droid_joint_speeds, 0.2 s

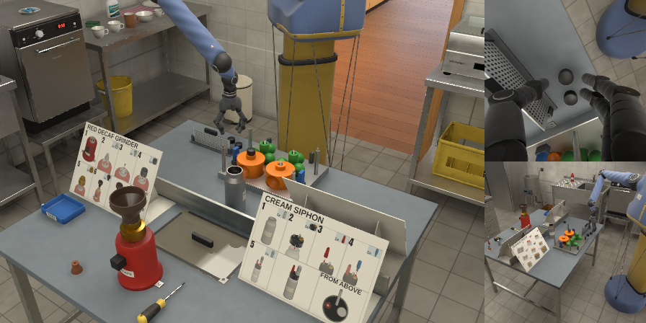R joints 55 86 -102 124 -50 -27 20, 349 -532 70, -1 0 -100, -15 99 0, 57, tips 0 -41 177, 15 39 178, -15 39 178. Torso joints 931. Base. Camera 2363 -852 1192, -83 15 -54, 19 98 -1

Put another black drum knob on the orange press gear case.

[0.23, -0.09, -0.36, -0.10, 0.15, -0.02, -0.05, 0.68, 0.000, 0.025, 0.000, 0.000, -0.025, 0.000, 0.000, -0.027, 0.000, 0.004, 0.000, 0.000, 0.00]
